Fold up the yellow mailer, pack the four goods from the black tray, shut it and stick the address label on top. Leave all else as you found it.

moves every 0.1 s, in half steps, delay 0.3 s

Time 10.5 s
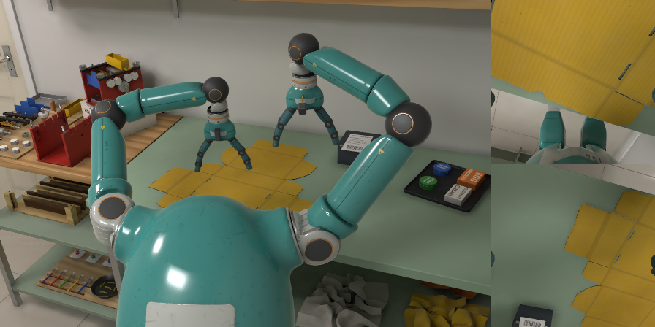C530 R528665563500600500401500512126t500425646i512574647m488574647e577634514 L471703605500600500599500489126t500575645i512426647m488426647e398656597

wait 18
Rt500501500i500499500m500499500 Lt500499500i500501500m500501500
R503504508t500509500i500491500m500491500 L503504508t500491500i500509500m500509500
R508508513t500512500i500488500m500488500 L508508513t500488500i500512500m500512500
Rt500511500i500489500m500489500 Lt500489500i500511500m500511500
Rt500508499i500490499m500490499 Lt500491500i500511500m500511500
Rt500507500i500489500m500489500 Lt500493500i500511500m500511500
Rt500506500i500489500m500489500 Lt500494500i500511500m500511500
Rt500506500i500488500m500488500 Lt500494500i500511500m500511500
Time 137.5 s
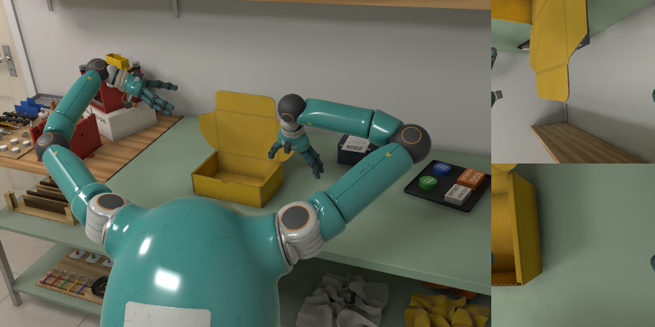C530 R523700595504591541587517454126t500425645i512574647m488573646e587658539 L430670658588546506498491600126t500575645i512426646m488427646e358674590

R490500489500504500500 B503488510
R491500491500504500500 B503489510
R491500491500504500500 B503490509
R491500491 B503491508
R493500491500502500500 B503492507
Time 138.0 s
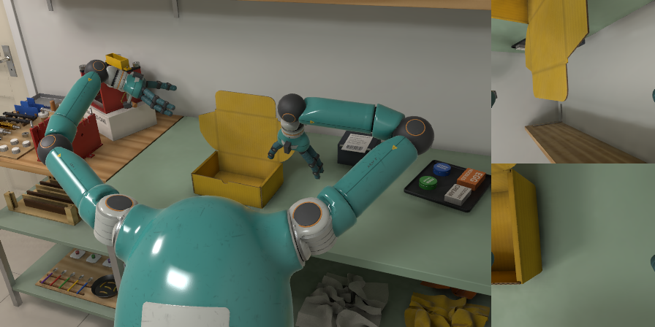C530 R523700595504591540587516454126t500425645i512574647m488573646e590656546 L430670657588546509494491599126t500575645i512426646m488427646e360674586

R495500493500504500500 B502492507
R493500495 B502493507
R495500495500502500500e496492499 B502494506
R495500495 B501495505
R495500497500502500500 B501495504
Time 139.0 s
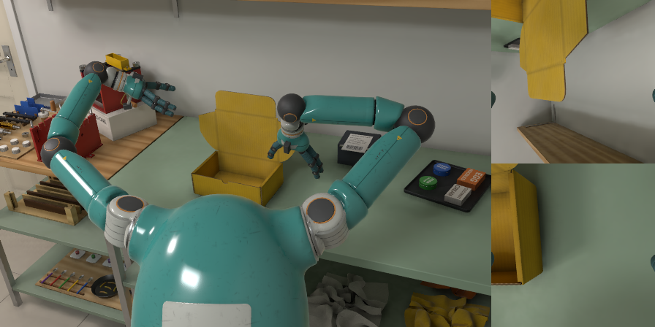C530 R523700596504591541587517454126t500425645i512574647m488573646e592654554 L431670656588546513490491599126t500575645i512426646m488427646e364674583

hold
hold
R525502502t500505500i500495500m500495500
R552506506498502498500t500512500i500488500m500488500
R576508508497504496500t500512500i500488500m500488500
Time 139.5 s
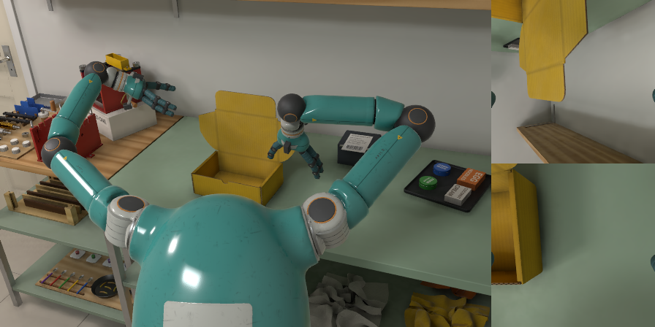C530 R523700595504591541587517454126t500425645i512574647m488573646e592654554 L431670656588546513490491599126t500575645i512426646m488427646e364674583

R593508512497504496500t500510500i500489500m500489500
R601510513497504496500t500507500i500489500m500489500
R603510512495506495500t500506500i500489500m500488500
R603510512495506495500t500505500i500489500m500488500
R601510513497504494500t500506500i500489500m500490500
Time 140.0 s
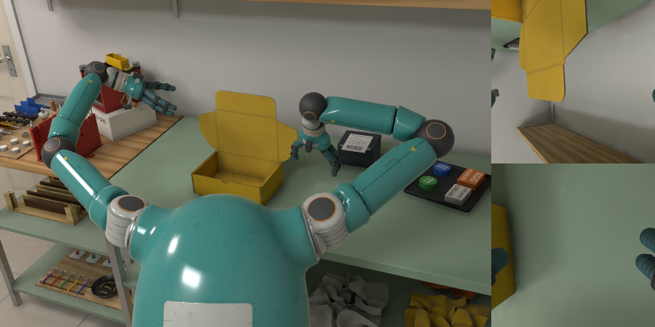C530 R543702598507592538586514451102t500439646i512558647m488558647e604661540 L431670656588546513490491599126t500575645i512426646m488427646e364674583

R601510513497504494500t500507500i500496500m500495500
R601510513497504496500t500508500i500496500m500497500
R603510512497506496500i500500499m500499500
R603510512497506494500t500505500i500492499m500492499
R601510513497504494500t500500499i500498500m500499500
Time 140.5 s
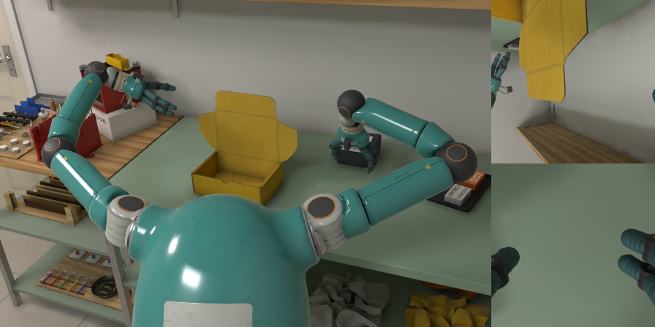C530 R571705601513593534585508447080t500449646i512546647m488545647e610668525 L431670656588546513490491599126t500575645i512426646m488427646e364674583

R601510513497504494500t500503499
R601510511497504494500
R601512513497506494500
R601510513497506496500
R601510513497504496500
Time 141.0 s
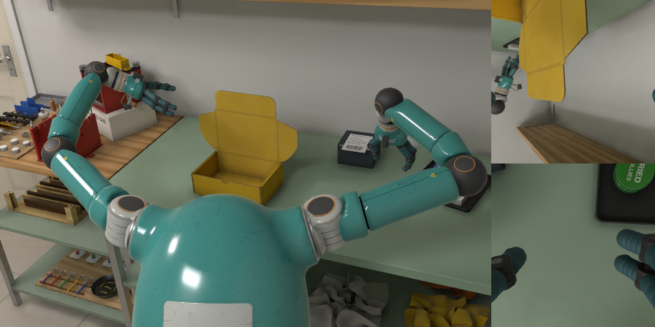C530 R599708604518593531583502444073t500454645i512543647m488543647e612670517 L431670656588546513490491599126t500575645i512426646m488427646e364674583

R601510513497504494500
R599510513497504494500
R599510513497504494500
R601510513497506494500
R601510513497506494500e493498535
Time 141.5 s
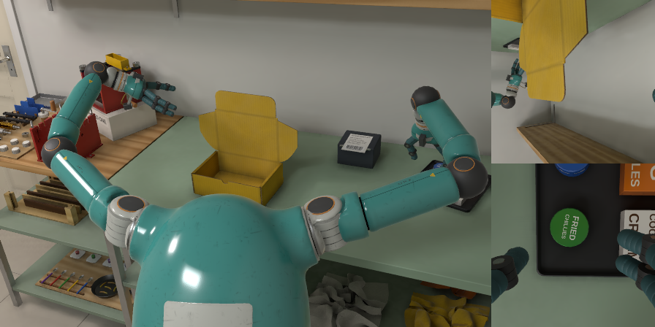C530 R627711607523594527580498440072t500455645i512543647m488544647e612671518 L431670656588546513490491599126t500575645i512426646m488427646e364674583

R599510513497504494500
R585506511
R564508506497504496500
R533504505
R509500503
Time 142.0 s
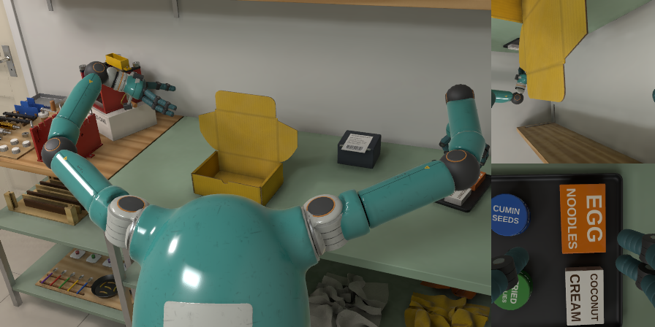C530 R654714610527594523578493438072t500455645i512543647m488544647e610671528 L431670656588546513490491599126t500575645i512426646m488427646e364674583

hold
hold
R501522506
R500544514
R501562518500502500500
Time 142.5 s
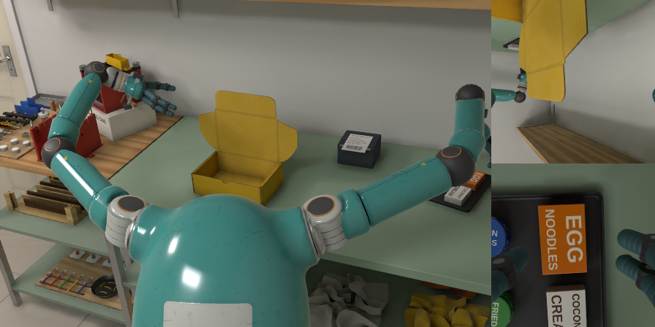C530 R658714610529593522577491436072t500455645i512543647m488544647e610671531 L431670656588546513490491599126t500575645i512426646m488427646e364674583

R500566516
R500560510502502500500
R501546504
R500526500
hold
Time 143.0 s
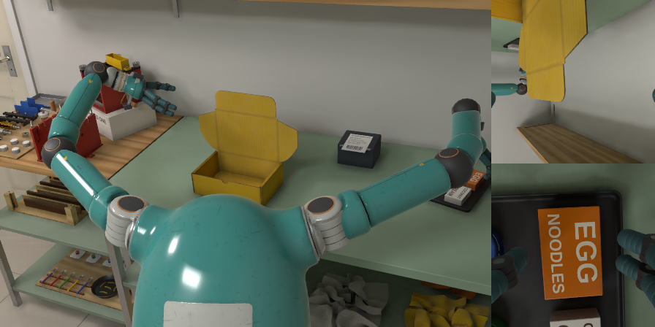C530 R658729614529593522576491436072t500455645i512543647m488544647e610674533 L431670656588546513490491599126t500575645i512426646m488427646e364674583

hold
Rt500500501
hold
Rt500505501i500495500m500495500
Rt500505500
Rm500495500
Rt500505500i500495500m500495500
Rt500505500i500495500m500495500
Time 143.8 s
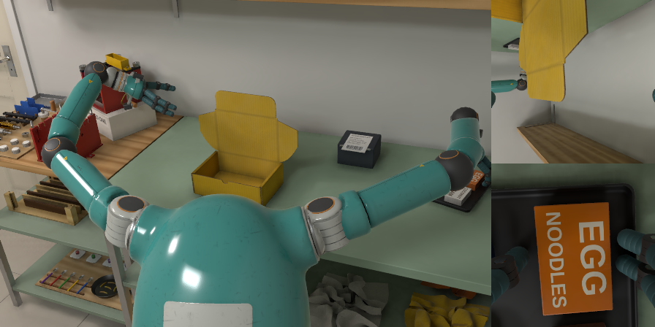C530 R658732614529593522576492435069t500456646i512542647m488542647e610675533 L431670656588546513490491599126t500575645i512426646m488427646e364674583

Rt500505500i500495500m500495500
Rt500505500i500495500m500495500
Rt500505500i500495500m500495500
Rt500501500i500499500m500499500
Rt500504499i500497499m500497499
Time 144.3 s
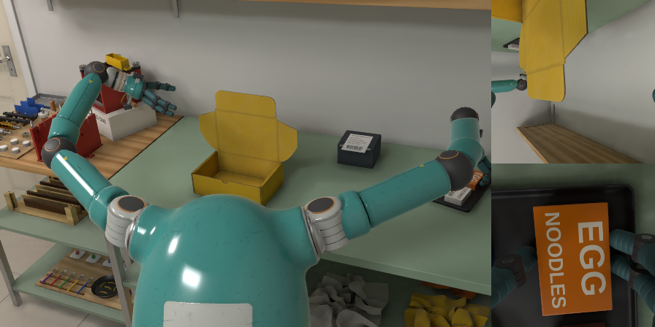C530 R658732614529593522576492435055t500463646i512535647m488535647e610675533 L431670656588546513490491599126t500575645i512426646m488427646e364674583

Rt500508498i500494499m500495499
Rt500511498i500492499m500492499
Rm500493499
Rt500511498i500491498m500492498
R500488500
R502466500
R490448498m500492499
R469444495500498500500
R442452491500496500500
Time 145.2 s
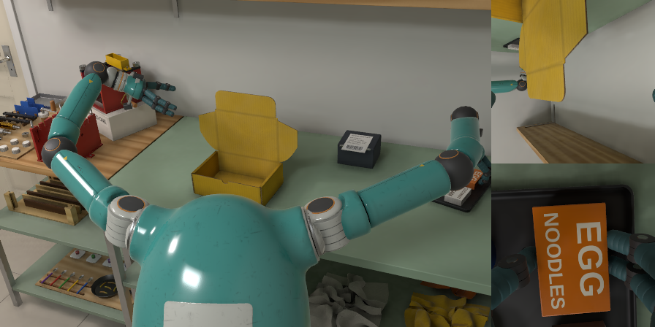C530 R658729614529593522576492435050t500465645i512533646m488533646e610675533 L431670656588546513490491599126t500575645i512426646m488427646e364674583

R415470487500496500500
R401482485500494500500
R396488484498494500500
R396488484498494500500
R394488484500494502500
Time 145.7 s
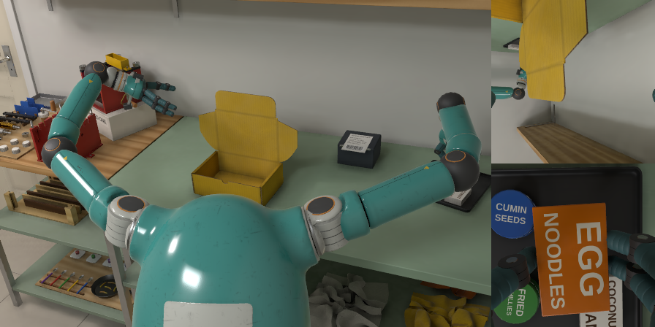C530 R641719612528593524578492438050t500465645i512533646m488532646e611672525 L431670656588546513490491599126t500575645i512426646m488427646e364674583

R396488484500494502500
R397488486498494502500
R397488486498494502500
R395488486500494502500
R394486484500494500500
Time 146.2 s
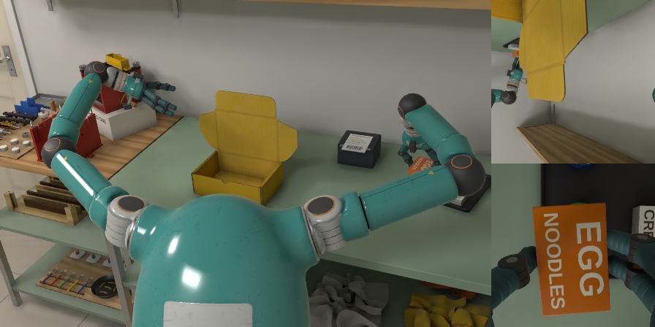C530 R612715607527593525581492442050t500465645i512533646m488532646e612671520 L431670656588546513490491599126t500575645i512426646m488427646e364674583

R396486484498494500500e492486528
R397488486498494500500
R395488486500494502500
R396490484500494502500
R396488484500494502500
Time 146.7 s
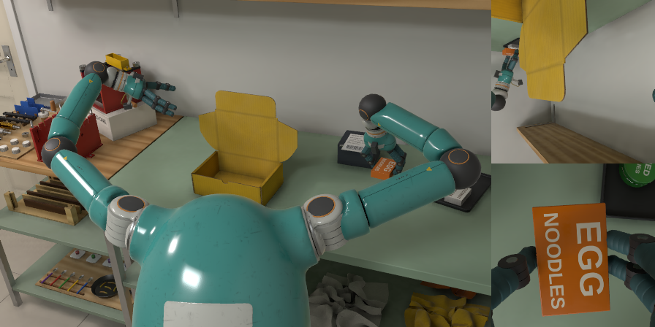C530 R584712604525593527584492447050t500465645i512532646m488532646e610668527 L431670656588546513490491599126t500575645i512426646m488427646e364674583

R395486486498494500500e471472561
R397486486498494500500
R395486488500494500500
R396490492500494502500
R395492504500494502500
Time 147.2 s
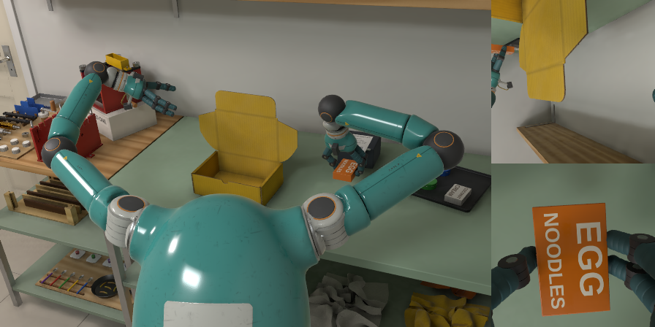C530 R555708600524593528587493452050t500465645i512532646m488532646e603662542 L431670656588546513490491599126t500575645i512426646m488427646e364674583

R395496516e427474580
R397498528498498500500e419474577
R401498538e414482572
R405502543e413490564
R406502547
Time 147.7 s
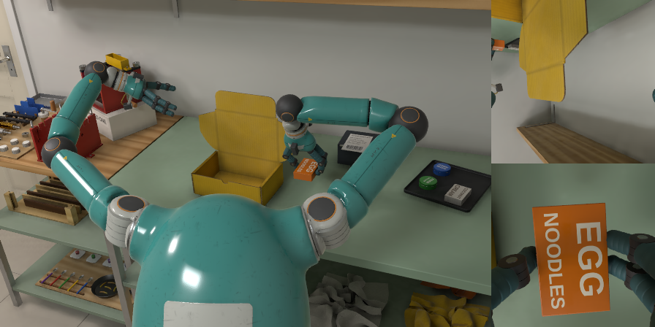C530 R527707602522593529589493455050t500465645i512532646m488532646e585656563 L431670656588546513490491599126t500575645i512426646m488427646e364674583

R407502551
R409506555
R420518555
R433532553
R456550541
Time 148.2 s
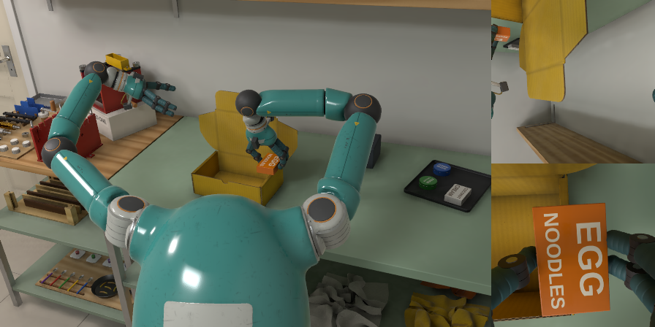C530 R501707615522593528589492455050t500465645i512532646m488532646e560655579 L431670656588546513490491599126t500575645i512426646m488427646e364674583

R482566525
R498574512e498528512
R503572508e504526510
R503558504e505528509
R502544502
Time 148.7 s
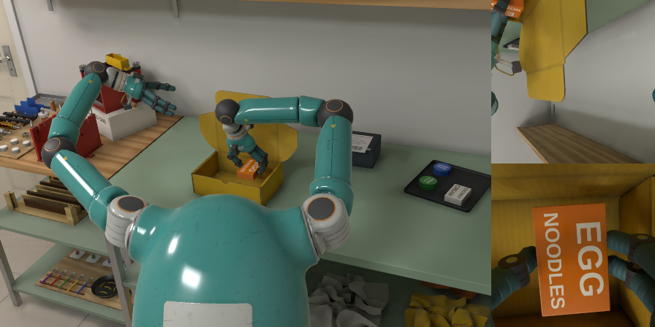C530 R491722625522593528589492455050t500465645i512532646m488532646e549662586 L431670656588546513490491599126t500575645i512426646m488427646e364674583

R502526500
hold
hold
hold
hold
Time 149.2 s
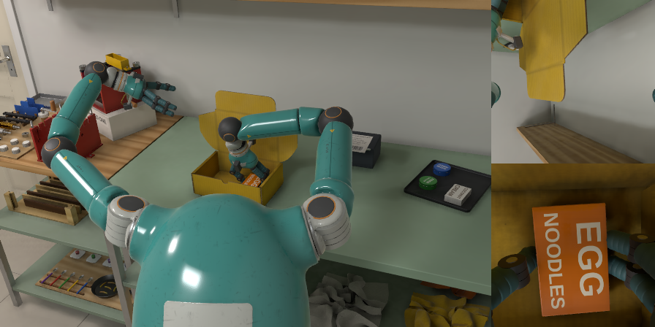C530 R492732625522593529589493455050t500465645i512532646m488532646e550667587 L431670656588546513490491599126t500575645i512426646m488427646e364674583

R500500500t500508498i500495499m500494499
Rt500503500i500498500m500498500
Rt500499500i500501500m500501500
Rt500498500i500502500m500502500
Rt500497500i500503500m500503500
Rt500496500i500504500m500504500
Rt500494500i500506500m500506500
Rt500496500
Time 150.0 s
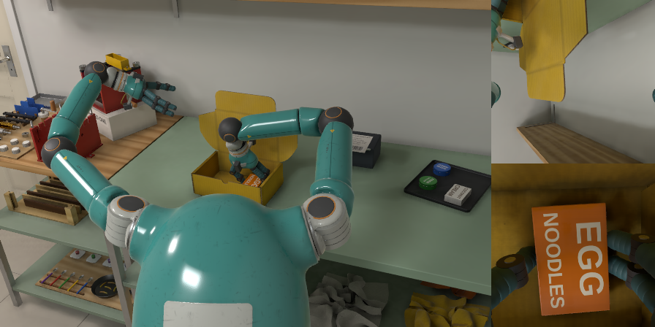C530 R492732625522593529589493455055t500463646i512535646m488534647e550667587 L431670656588546513490491599126t500575645i512426646m488427646e364674583

hold
hold
R500496500
R498478500
R498454498
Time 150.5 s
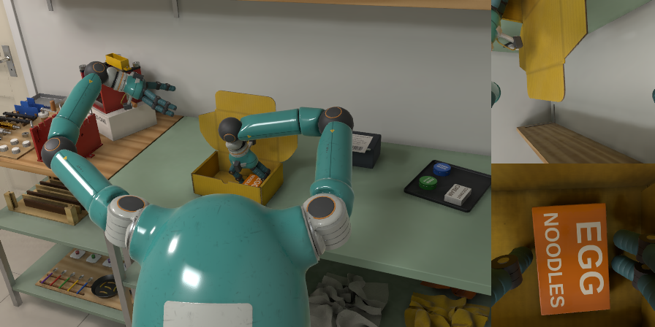C530 R492732625522593529589493455065t500458646i512540646m488540647e550667587 L431670656588546513490491599126t500575645i512426646m488427646e364674583

R499436496
R503430493
R516428485
R534436474500502500500
R559456462500506500500
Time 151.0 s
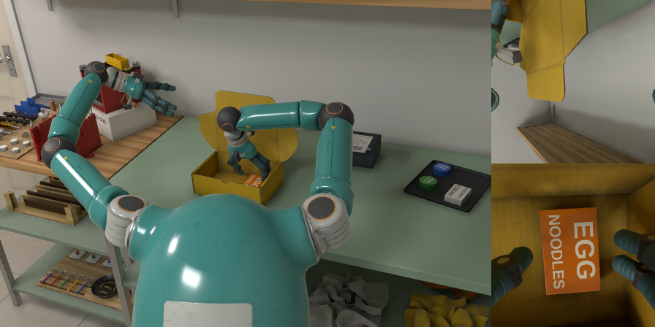C530 R492720624522593529589493455066t500458646i512541646m488540647e550661585 L431670656588546513490491599126t500575645i512426646m488427646e364674583

R577478452500506500500e573478462
R585488448500506500500
R587490448500508500500
R587490448498508498500
R589492450498508498500
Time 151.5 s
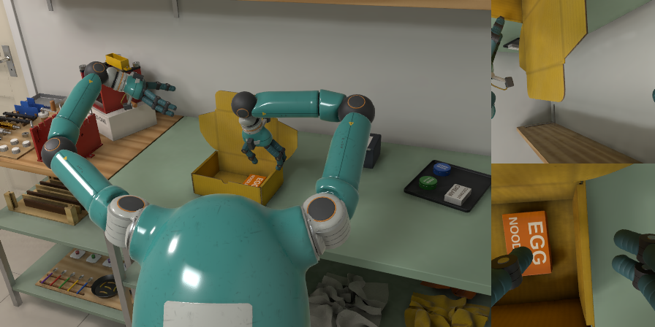C530 R508709614522593528587494452066t500458646i512541646m488540647e567655576 L431670656588546513490491599126t500575645i512426646m488427646e364674583

R592494455
R595496461500506500500
R596498469498506500500e573512424
R597500475498506498500e567514421
R600502480500506498500e560522420
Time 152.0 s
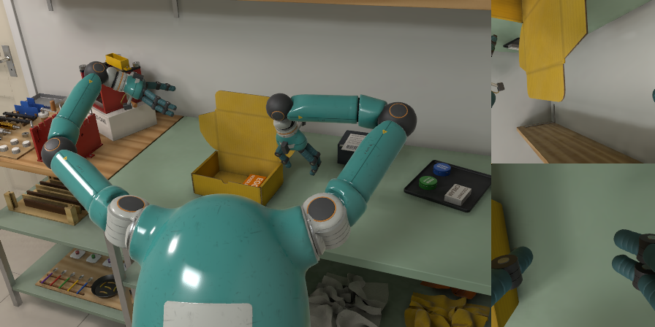C530 R533707601524593527584494447066t500458646i512541646m488540647e589657560 L431670656588546513490491599126t500575645i512426646m488427646e364674583

R601504486e554526419
R602506494500504500500
R603508496500504500500
R603508498500504498500
R601506498500504498500
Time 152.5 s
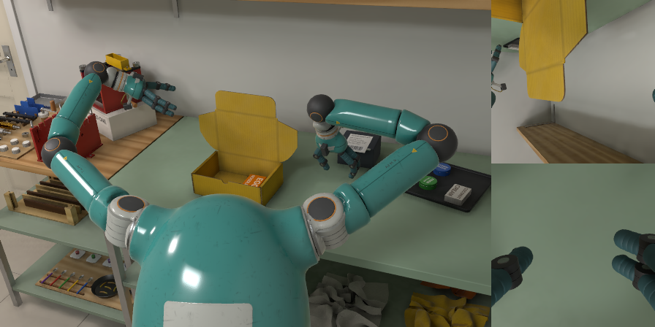C530 R560708596525593525582493443066t500458646i512541646m488540647e605663538 L431670656588546513490491599126t500575645i512426646m488427646e364674583

R601506498500504498500
R601506498500504500500
R601508498500504500500
R603508498
R603508498500504498500
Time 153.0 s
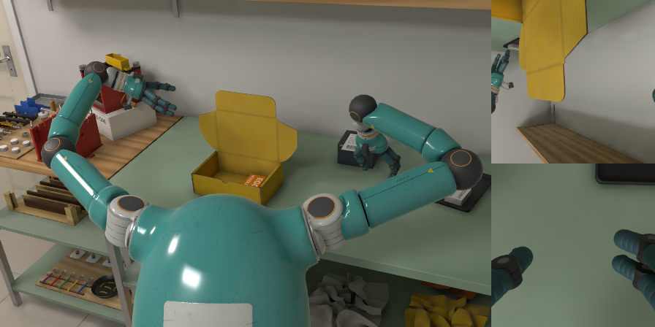C530 R588710595527593524580493440066t500458646i512541646m488540647e611669519 L431670656588546513490491599126t500575645i512426646m488427646e364674583

R603508496
R601508496500504500500
R601506498e501508484
R601506498500504498500e503510491
R597506499502504498500
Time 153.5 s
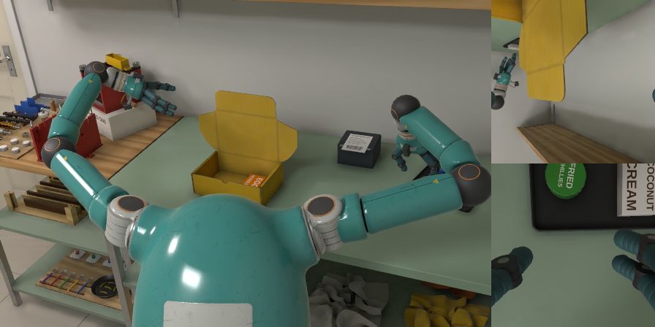C530 R616712594528593522578492438066t500458646i512541646m488540647e612671509 L431670656588546513490491599126t500575645i512426646m488427646e364674583

R583506497
R562506496500502500500
R532502499
hold
hold
